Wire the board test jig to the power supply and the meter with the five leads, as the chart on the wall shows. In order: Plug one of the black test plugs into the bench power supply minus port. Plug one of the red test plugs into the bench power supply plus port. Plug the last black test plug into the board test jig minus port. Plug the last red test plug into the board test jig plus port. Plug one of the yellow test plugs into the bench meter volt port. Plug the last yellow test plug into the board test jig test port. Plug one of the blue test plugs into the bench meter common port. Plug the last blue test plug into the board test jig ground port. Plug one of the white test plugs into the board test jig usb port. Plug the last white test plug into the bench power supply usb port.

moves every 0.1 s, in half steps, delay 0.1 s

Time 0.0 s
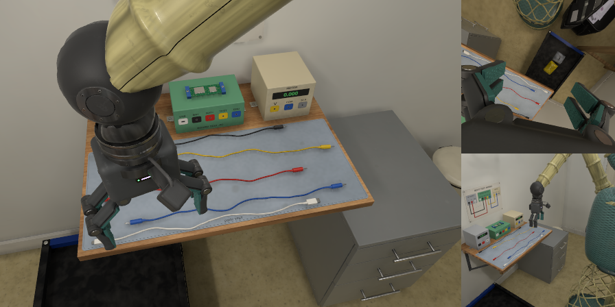C549 R477604312500600500410500456112e575478307

hold
B500500505
B500500518
R498500499 B500500535
B500500549
R495500498 B500500560
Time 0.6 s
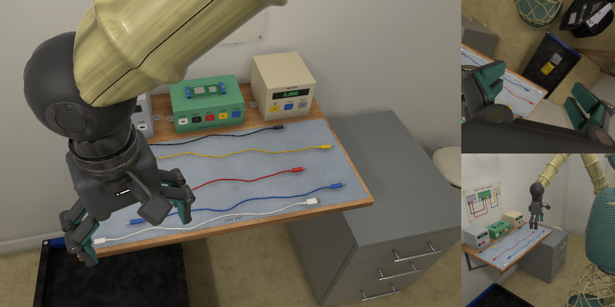C549 R470604305499600500413499450112e570478307

R497500496 B500500566
B500500566
B500500560
B500500550
R502498501 B500500536
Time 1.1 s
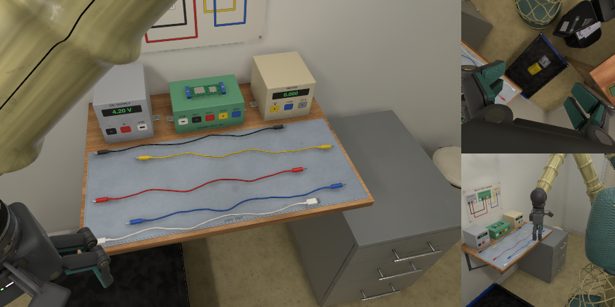C549 R450605280500600500427500432112e547478305

B500500518
hold
R503500503
hold
hold
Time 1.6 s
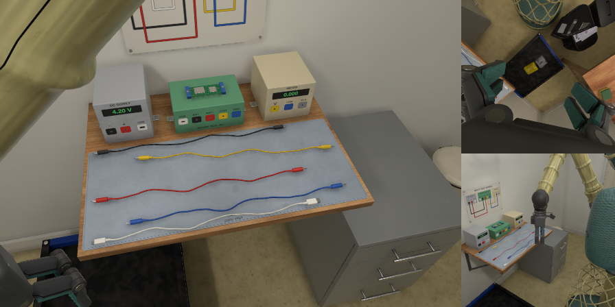C549 R447604275499600500431500428112e541478304

hold
hold
R497508516500496500460
R492516533500494500460
R487528558501488498460
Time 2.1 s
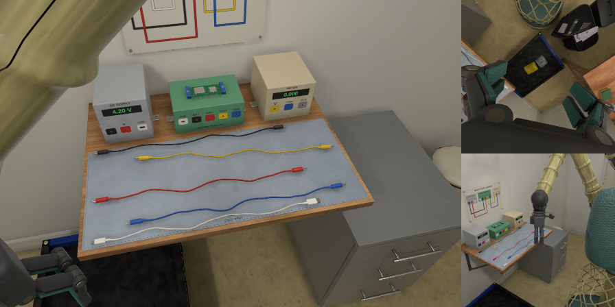C549 R447606277499600500432500427100e541478305

R483538578501484498460
R478546592501482498465e479540564
R477550599503480500500e480546570
R478550602503478500500
R478548602504478498500
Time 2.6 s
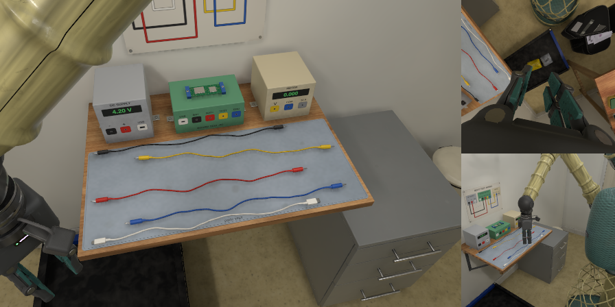C549 R442617300501600501444501417034e536487320

R478548602504480498500
R476550604503480500500e485552561
R476550604503478500500e487556560
R476550604504478501500e487556555
R478550602506480500500e487556552
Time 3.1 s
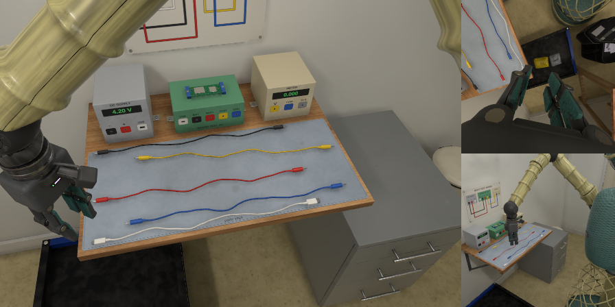C549 R436630328502600503462504408034e532501336

R476548601506480500500
R475550603504478501500
R476550604503478500500
R476550604503478500500e491568547
R475550603504478501500e492568543
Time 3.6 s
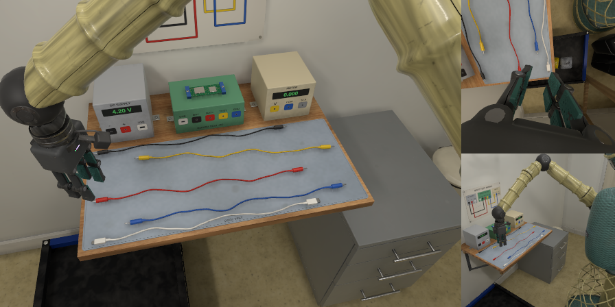C549 R430644356502600506481506402034e528518350

R475550603504480501500e490568539
R475548603504480501500e488568535
R473548601504478501500e488570532
R475548603506478502500e489572531
R475548603505480504500
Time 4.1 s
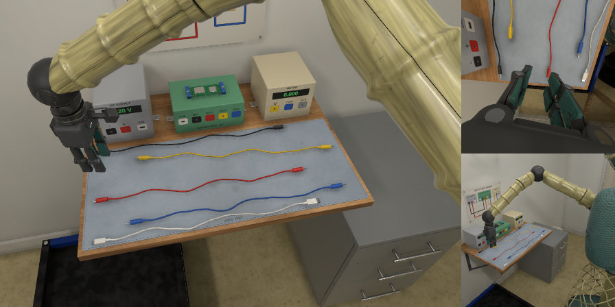C549 R423658384501600509500509400034e525538361

R475548603503480503500
R476546595504480501500
R478540581504482501500
R483528559503486503500
R489516538503492503500
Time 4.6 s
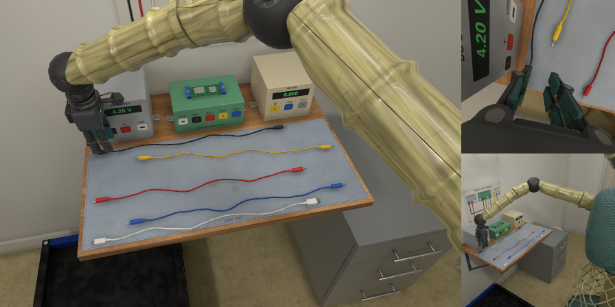C549 R418670409499599510518510402034e521558367

R494506519
R496500505
hold
hold
hold
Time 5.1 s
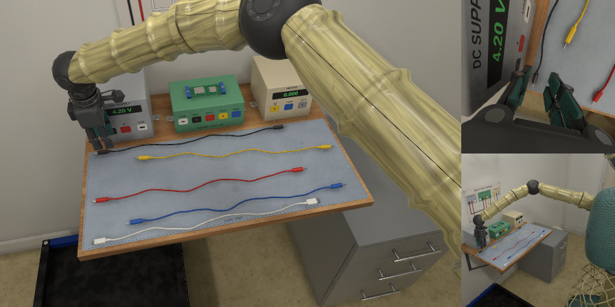C549 R417672413498599511520512403034e520563367

hold
hold
R498498499
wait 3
R502516501498498499500
R505536504496498499500e498536509
R505558507493500499500e499552510
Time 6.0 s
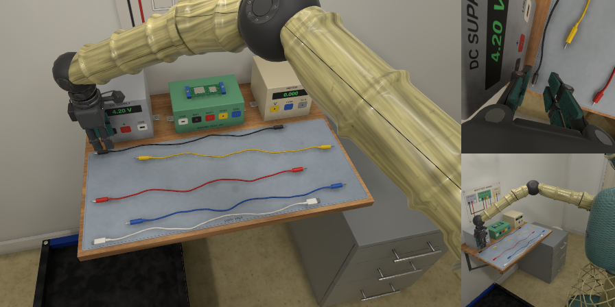C549 R417674413498599511521511403034e519564367

R505566510e492554506
R502552507497500500500
R500532500
R500514497
hold
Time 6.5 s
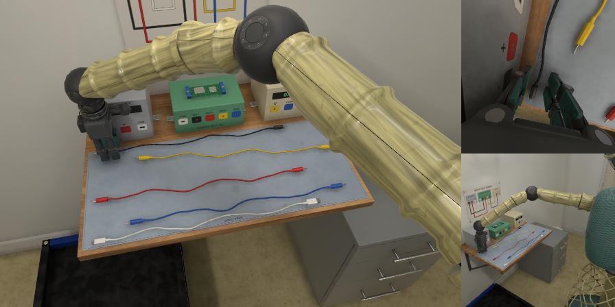C549 R418685415498600507520507402033e518575368

hold
R500510500
hold
R500508500
R500504500
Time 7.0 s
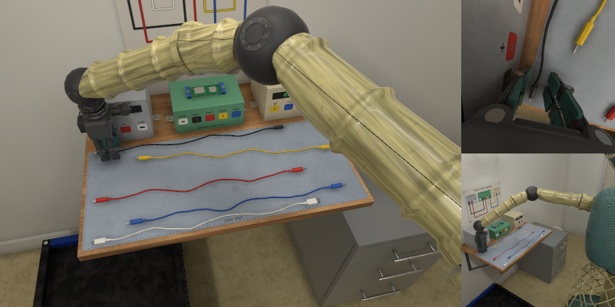C549 R418686415498600507520507402033e518575368

hold
hold
hold
R500504497500500500466
hold
hold
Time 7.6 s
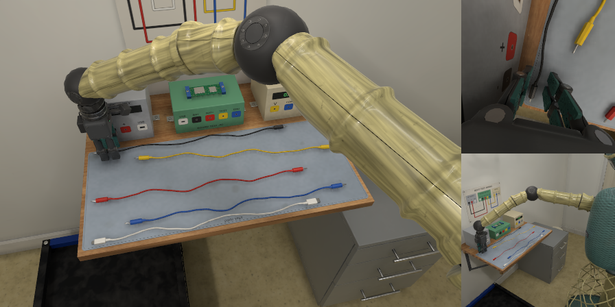C549 R418686415499600507521507402022e518575368

hold
hold
hold
R500492500
R501476498501504498500
R504458493500516500500
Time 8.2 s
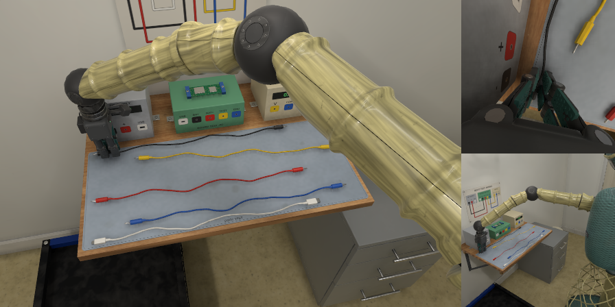C549 R418686415498600507521507402010e518575368

R504448483500534500500
R508456475498550499500e505458494
R511470469496558499500
R511484469494562500500
R511490469497564500500
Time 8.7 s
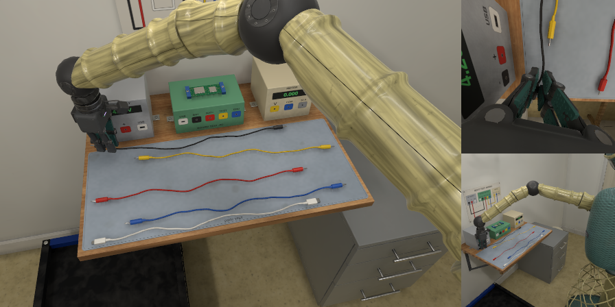C549 R420675410501600506486506401010e519564367

R511492469497564500500
R511492472497564500500e499474492
R508492478496564502500
R509496481497564503500
R506498487499564502500
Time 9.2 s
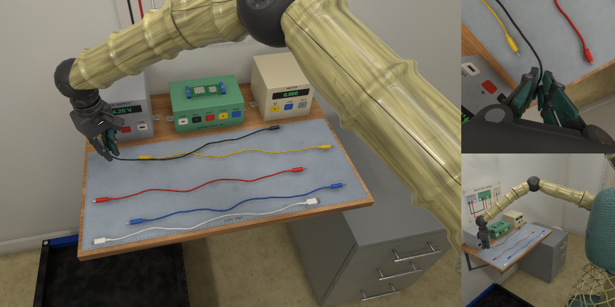C549 R422673403502600503432503426010e519556364

R507498492499564502500
R503506505499558502500e500498497
R500514521499546502500
R497520531499530502500
R492514533
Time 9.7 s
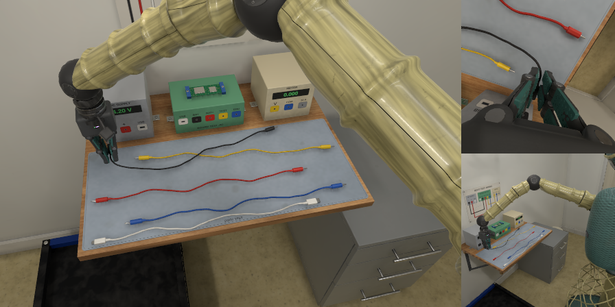C549 R423674403501600501404501472010e517554362

R492506525
R496500510502500501500
R502500501
hold
hold
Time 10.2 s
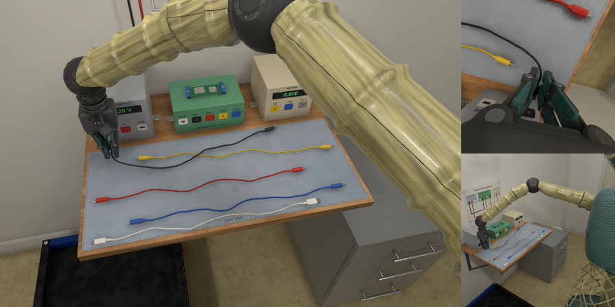C549 R422676408500600500403500478010e516558363

hold
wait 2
R493498508
R491498516
R492498522
R495498524
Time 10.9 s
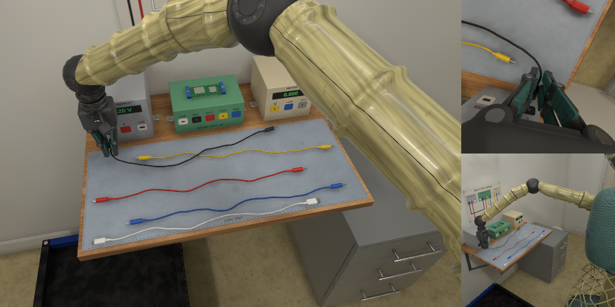C549 R421676410500600500403500478010e515560363

R496498520
R497500513
R495500512
R495500515
R494500522
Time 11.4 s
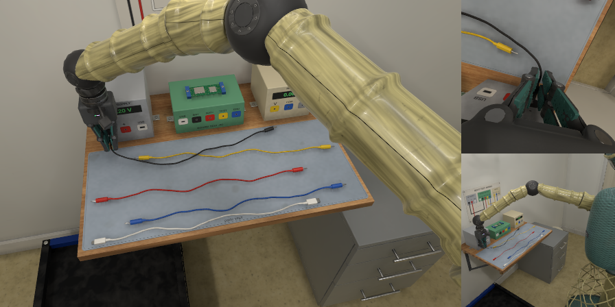C549 R420676414500600500402500478010e514563363

R493500523
R494500522
hold
R498500509
R498500506
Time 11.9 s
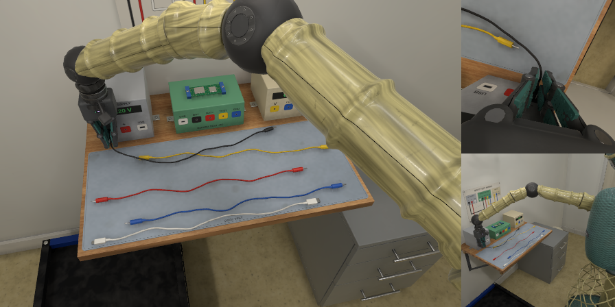C549 R420676417501600499402501478010e513567363

R497500503
hold
hold
R499500504502500501523
hold
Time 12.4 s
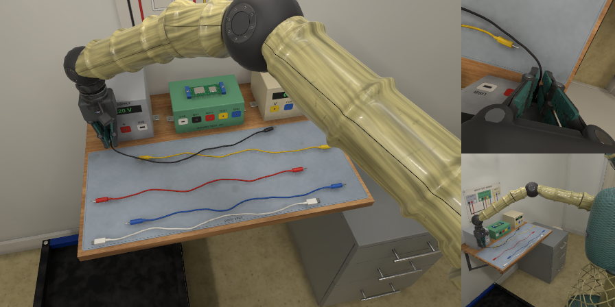C549 R420676417500600500402500478010e513566363

hold
R500500500
R500490497
R501476493
R503460484500492500500
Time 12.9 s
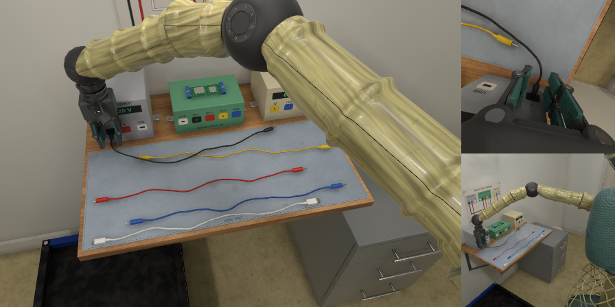C549 R420675417500600500402500478033e514565363

R508446470500478500500
R508448457500462500500e527444502
R508468448500448500500e527458505
R507488446498440499500e523474507
R509496447498438499500e520480507
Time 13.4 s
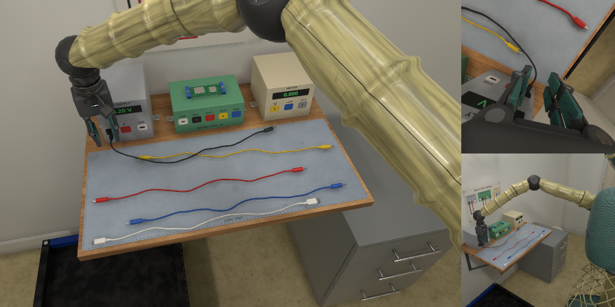C549 R421664409499600501412500453033e519553363

R509498444498438499500e519482506
R509502444498438499500e519486506
R509508444498438499500e516494509
R509512447500438500500
R509514447499438502500
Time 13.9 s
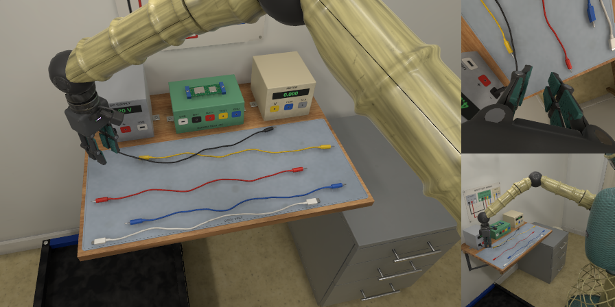C549 R424665394500600500452500412033e524548365

R509514444498440499500
R507514446498442499500
R506516453500448500500e511508509
R507514464500458500500e509510511
R505510476498470499500e506506505
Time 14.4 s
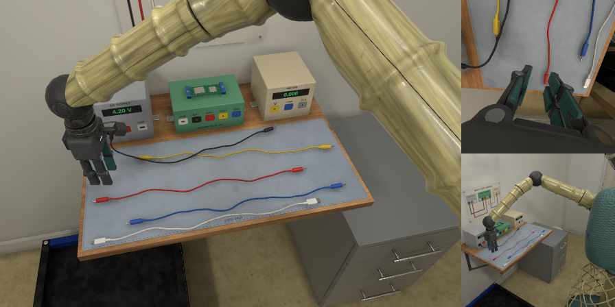C549 R425669380500600500506500400033e527548367

R503504484498482499500
R499502492
hold
hold
hold
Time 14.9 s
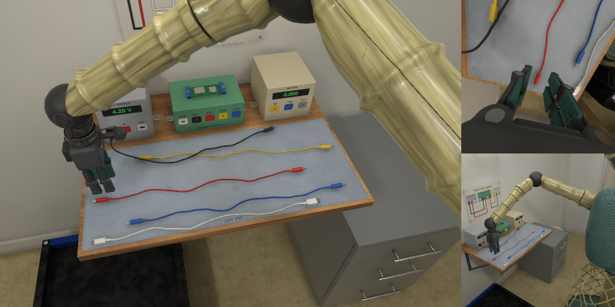C549 R426671376501600500521500402033e527549367

hold
R503518497
R505540497500500503500
R507560495
R507566495
R504554495e489532504
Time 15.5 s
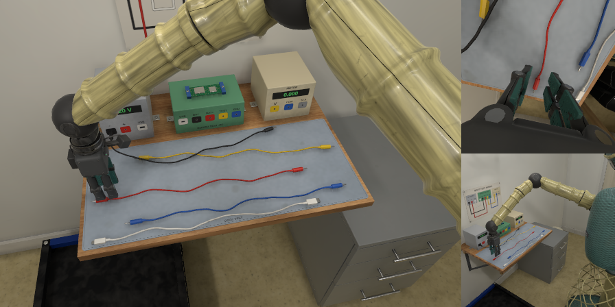C549 R427678376500600500521500402033e526552368

R501536498e493526505
R500514500
hold
R500508500
hold
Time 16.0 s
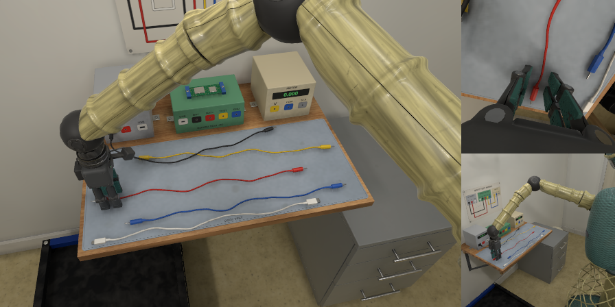C549 R427686375500600500521500402033e524557368

R500508500500500500490
R500508500500500500490
R500508500499500502490
R500508500500500500475
hold
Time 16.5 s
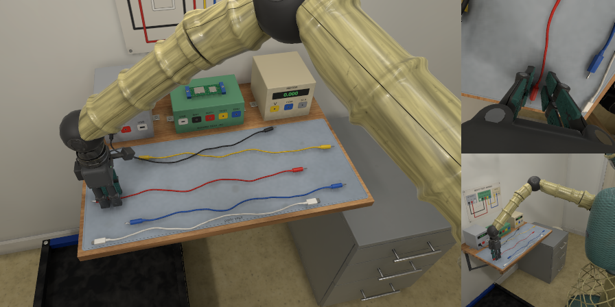C549 R427686376499600500521500402021e524557368

R501506498
R501502498499502502500
R501488498500504500500
R502470501500508500500
R501448508500526500500
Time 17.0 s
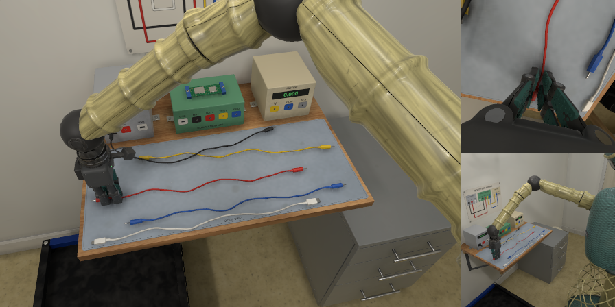C549 R428685375500600500519500402010e524556368

R503440518498544499500e517462496
R505452528498556499500e511472496
R505470536498562499500
R505480536500566500500
R505480536501566498500
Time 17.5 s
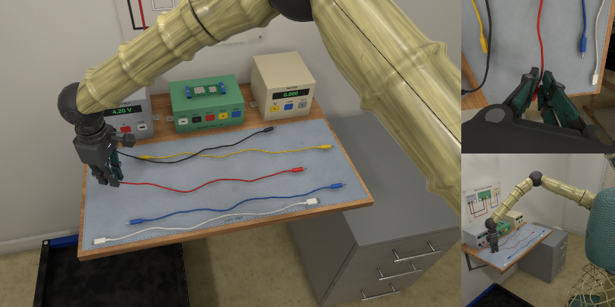C549 R429673382500600499472499404010e527548367

R507480538501566498500e498486493
R507484541500564500500
R508490546500564500500
R508492549500564500500
R507496553500564500500
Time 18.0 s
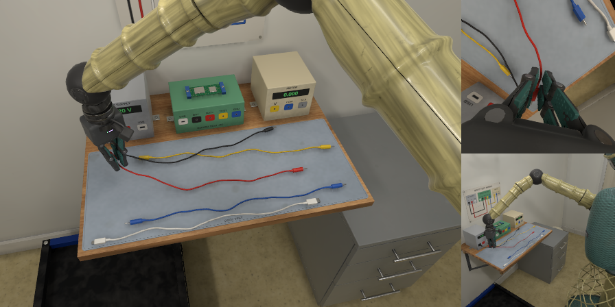C549 R431669394500600500422499438010e526544365

R507506556501562498500e492514501
R504526556501548498500
R500542555502532501500
R495536546502516501500
R493518536
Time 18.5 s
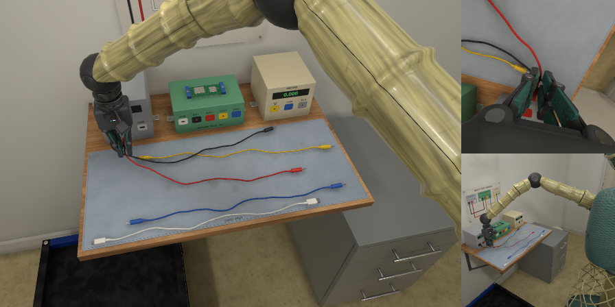C549 R432675409500600499403500477010e523550365

R496504517
R499500504
hold
hold
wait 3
R500498503
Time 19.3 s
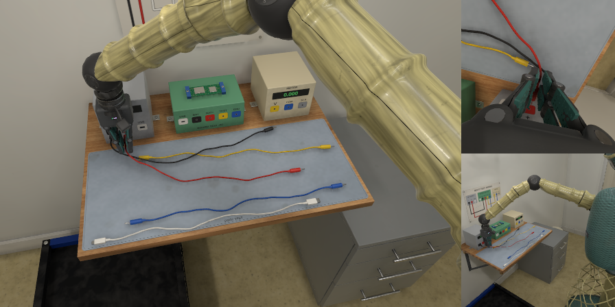C549 R431676412499600500403500478010e522554366

R501496508500502500500
R501498511
R499500510
R498500509
R496498510
